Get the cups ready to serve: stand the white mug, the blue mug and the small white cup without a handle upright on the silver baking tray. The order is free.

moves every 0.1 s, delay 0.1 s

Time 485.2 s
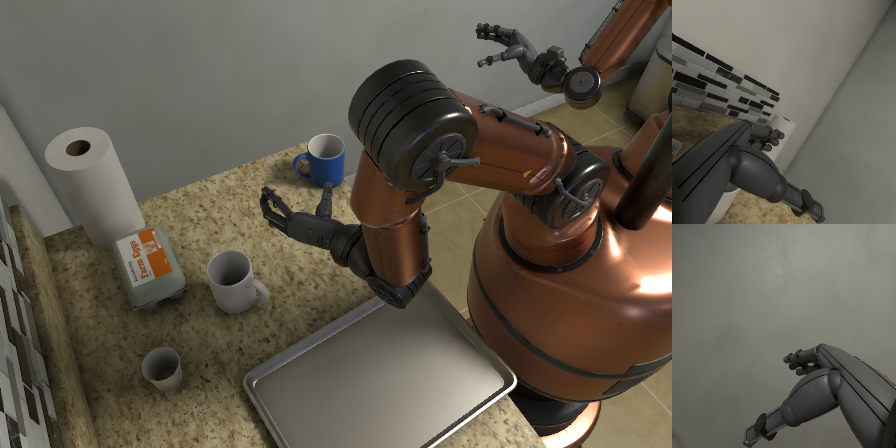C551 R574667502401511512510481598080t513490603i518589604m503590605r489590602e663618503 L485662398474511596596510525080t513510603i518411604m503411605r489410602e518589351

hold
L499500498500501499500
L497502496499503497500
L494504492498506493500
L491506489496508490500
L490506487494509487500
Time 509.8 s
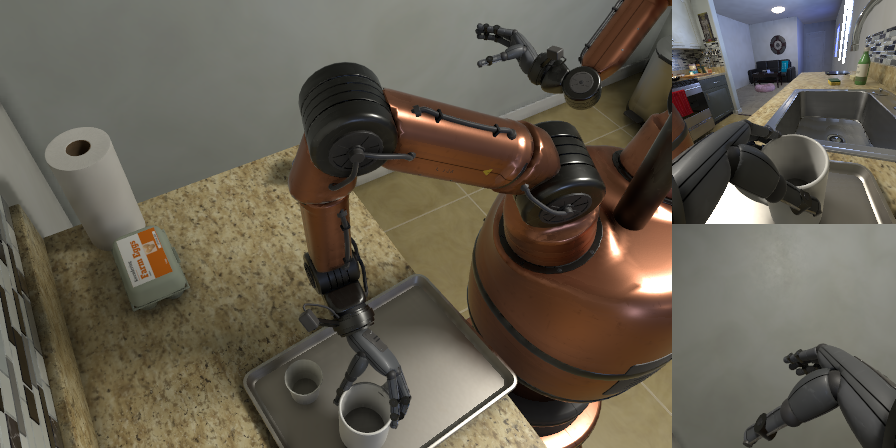C551 R574667502401511512510481598080t513490603i518589604m503590605r489590602e663618503 L512704327479570431408509537074t512505605i517417606m503421605r489424602e503601367

L500505500e498505497
L501505500e498505497
L501504500e498504498
L500499500
Lt499468502m500516499r501501500
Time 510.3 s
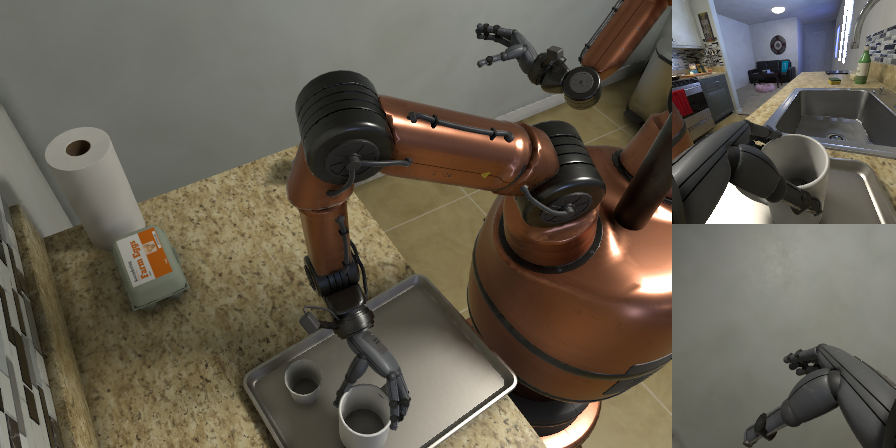C551 R574667502401511512510481598080t513490603i518589604m503590605r489590602e662618503 L512706327479569431408509537074t513506605i518417606m503421605r489425602e502603367

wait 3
Lr500503500
Lt500473502i500514502m501514499
Lt500489502i500506501m500506500r500501500
Lt500501500i500499500m500499500r500499500
Lt500503499i500497500m500497500r500497500
Lt500505498i500496499m500495500r500495500
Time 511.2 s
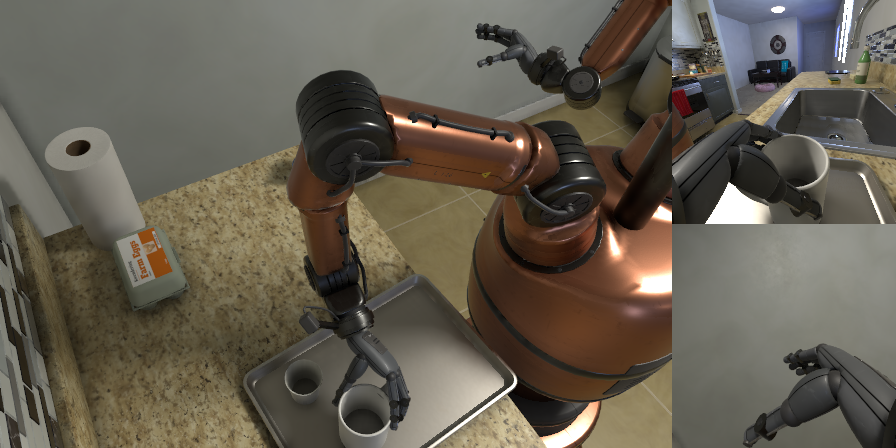C551 R574667502401511512510481598080t513490603i518589604m503590605r489590602e662618503 L511705327479570431408509537078t511509604i518415605m503420606r489424602e502603366

Lt501511494i500485492m500482495r500480495
Lt501519487i500484490m500480492r501477493
Lt500512492i500488492m500485493
Lt500504497i500495497r501491496
Lr500497498
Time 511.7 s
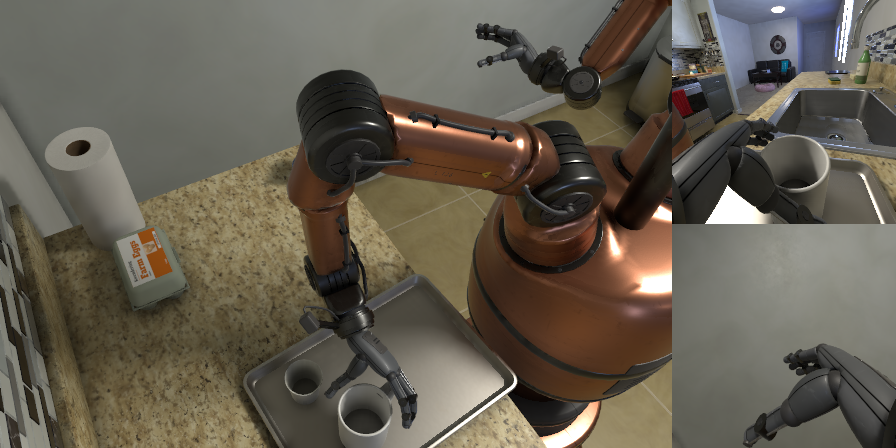C551 R574667502401511512510481598080t513490603i518589604m503590605r489590602e662618503 L512705327479570431408509537080t512524595i518399596m503400599r490400596e502603366

hold
Lt501499501
hold
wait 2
L502493505t500504497i500496497m500496497r500496497
L503484513
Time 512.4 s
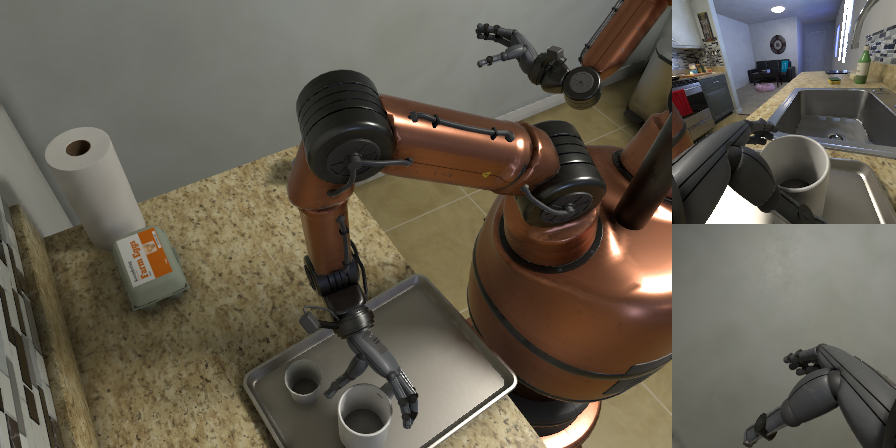C551 R574667502401511512510481598080t513490603i518589604m503590605r489590602e662618503 L512705327479570431408509537080t513522596i518399597m503399598r490398595e502603366

L505476524m500496497
L506471534t500501499
L505473543500502500500
L504479549500506500500
L503485553500510500500
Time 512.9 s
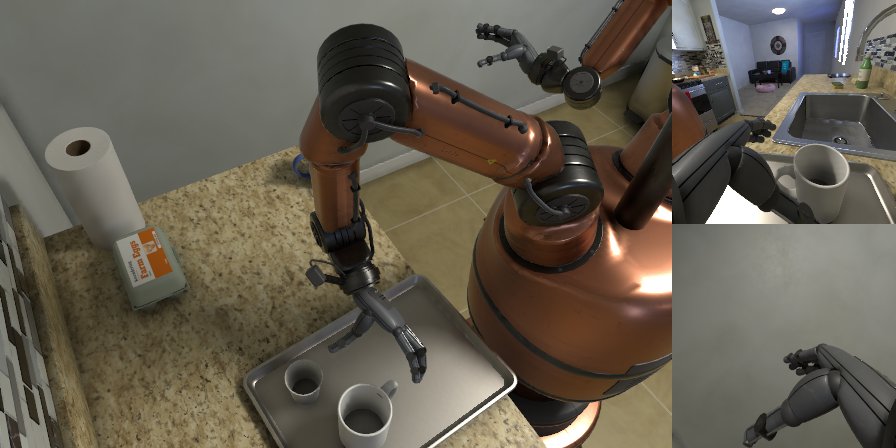C551 R574667502401511512510481598080t513490603i518589604m503590605r489590602e662618503 L514693342478570432408508539080t513526593i518395594m503394595r489394592e508592373

L502489553500514500500
L502493554500516500500
L501496554500517500500e496507531
L501497554500519499500e496510532
L501498553500519500500
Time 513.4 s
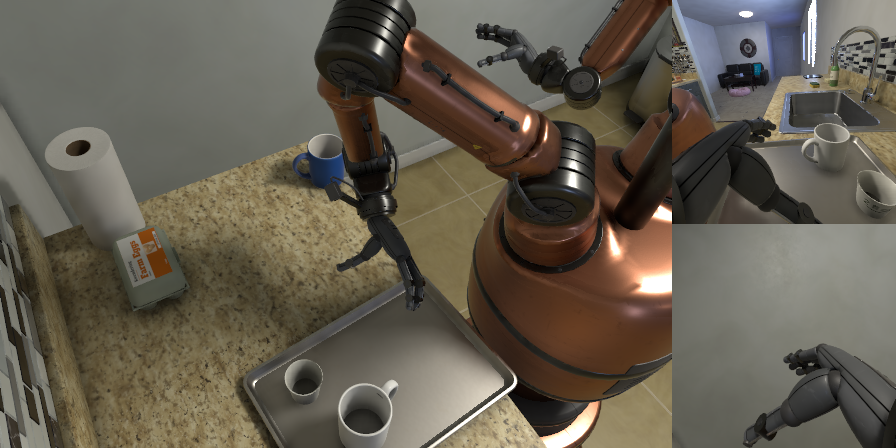C551 R574667502401511512510481598080t513490603i518589604m503590605r489590602e662619503 L514688371461570440421508561080t513526593i518395594m503394595r489394592e508591389

L501498551500519500500
L500498550500519500500
L500498549500519500500
L500498549500519500500
L501498549500519500500e507509530
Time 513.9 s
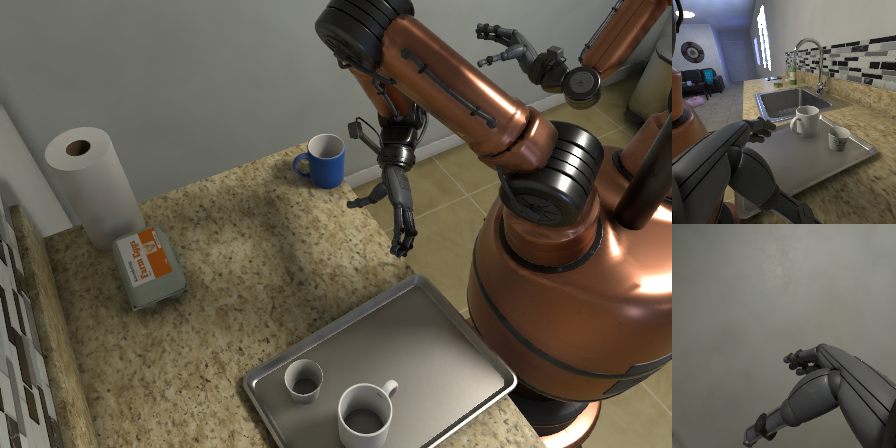C551 R574667502401511512510481598080t513490603i518589604m503590605r489590602e662618503 L514687403441570460451509587080t513526593i518395594m503394595r489394592e510596412

L501498549500520500500e508509528
L500498549501520500500e511508527
L500497550501519500500e512507526
L500497551500519500500e512508525
L499498553500519500500e518504527
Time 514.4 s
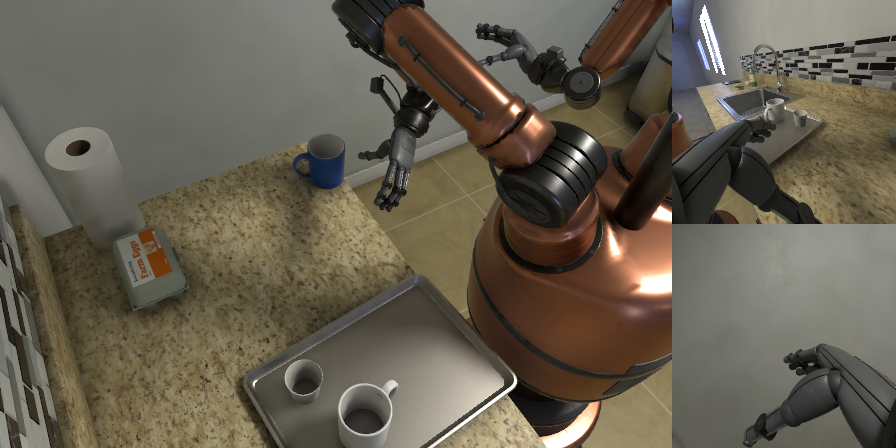C551 R574667502401511512510481598080t513490603i518589604m503590605r489590602e662618503 L513685428431570481482508598080t513526593i518395594m503394595r489394592e514600424

L498499553500518500500e523501527
L497500553500518500500
L495504551500516500500
L492507545501513500500e516509520
L490510532501508500500e513507515
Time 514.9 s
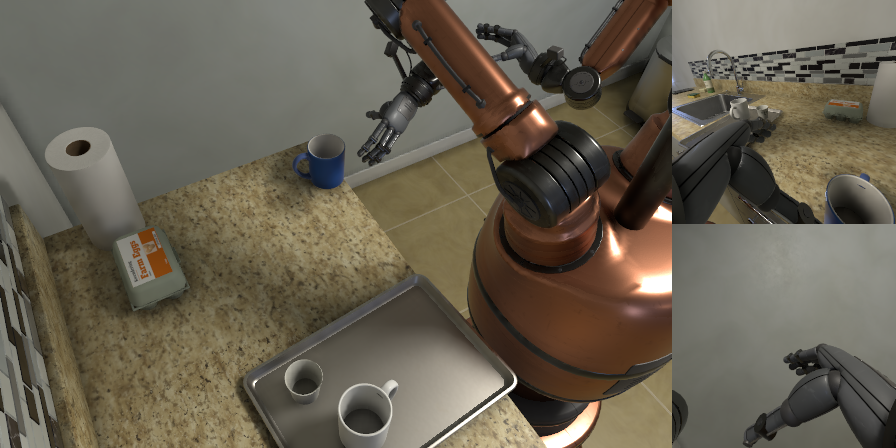C551 R574667502401511512510481598080t513490603i518589604m503590605r489590602e663618503 L511686460429570506517509598080t513526593i518395594m503394595r489394592e525604440

L491511518
L494507507
hold
L500500499
hold
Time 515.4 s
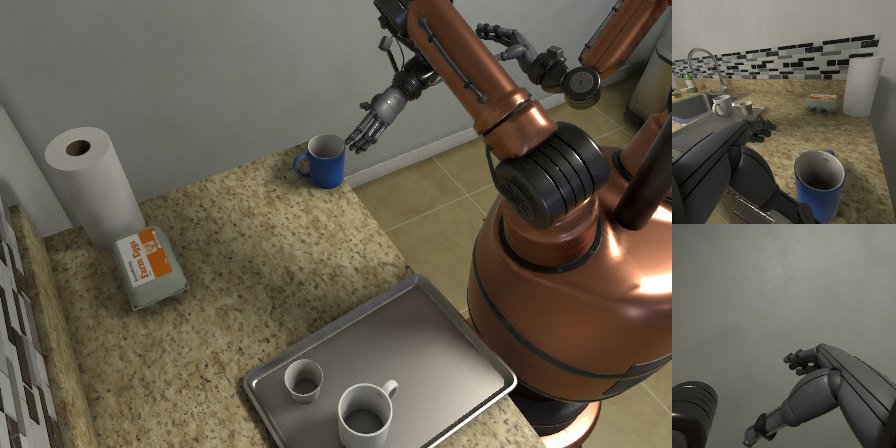C551 R574667502401511512510481598080t513490603i518589604m503590605r489590602e663618503 L508690467429570509521508597080t513526593i518395594m503394595r489394592e527607442

hold
hold
L496504498t500496503i500506504m500505504r500504504
L491510497
L485518497i500506504m500505504r500505504
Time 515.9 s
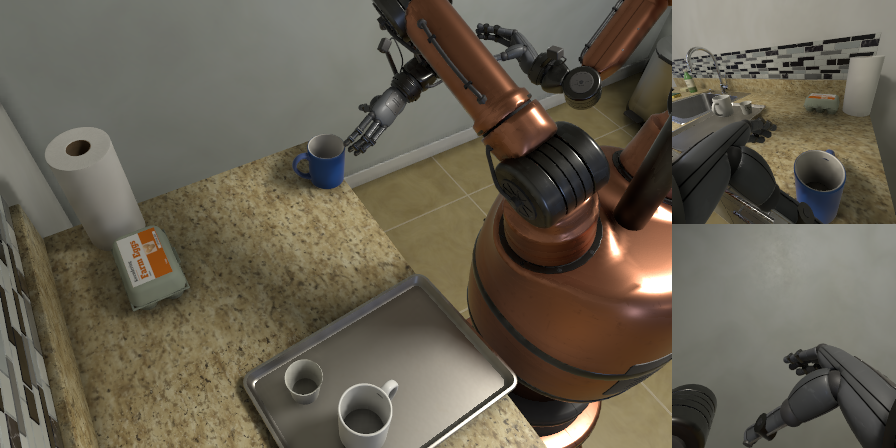C551 R574667502401511512510481598080t513490603i518589604m503590605r489590602e663618503 L507691467429570510521508597080t513525595i518397596m503396597r490396593e526607442

L480523497500501501500i500505503m500505503r500506503
L478526499t500498501
L480524500t500500501i500500501m500501500
L485519501t500495502i500503501m500503501r500501501
L490512501t500500501i500501501m500501501
